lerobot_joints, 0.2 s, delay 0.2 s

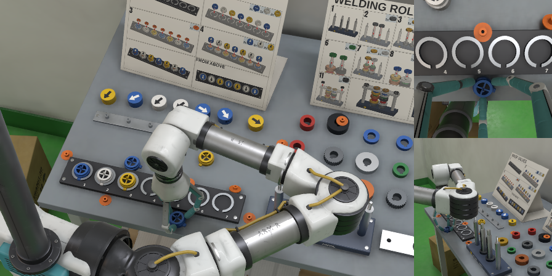R joints 87 44 -86 133 -95 93 21, 316 -93 17, 0 0 -100, -37 -93 0, 35, tips 0 -24 200, 21 12 199, -21 12 200. Torso joints 292. Base. Camera -313 -524 1468, 49 26 -83, 41 -91 -4
{"j1.pos": 87.5, "j2.pos": 43.7, "j3.pos": -85.9, "j4.pos": 133.4, "j5.pos": -94.6, "j6.pos": 93.3, "j7.pos": 21.2, "grip.pos": 20, "thumb_x.pos": 0.0, "thumb_y.pos": -23.6, "thumb_z.pos": 199.6, "index_x.pos": 20.8, "index_y.pos": 12.2, "index_z.pos": 199.4, "middle_x.pos": -21.0, "middle_y.pos": 12.0, "middle_z.pos": 199.5, "t1.pos": 291.8, "forward.pos": 0.0, "left.pos": 0.0, "turn_left.pos": 0.0}

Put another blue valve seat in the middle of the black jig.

{"j1.pos": 87.5, "j2.pos": 43.7, "j3.pos": -85.9, "j4.pos": 133.4, "j5.pos": -94.6, "j6.pos": 93.3, "j7.pos": 21.2, "grip.pos": 8, "thumb_x.pos": 0.0, "thumb_y.pos": -14.9, "thumb_z.pos": 197.7, "index_x.pos": 11.1, "index_y.pos": 6.9, "index_z.pos": 196.6, "middle_x.pos": -10.4, "middle_y.pos": 6.3, "middle_z.pos": 196.5, "t1.pos": 291.8, "forward.pos": 0.0, "left.pos": 0.1, "turn_left.pos": 0.0}
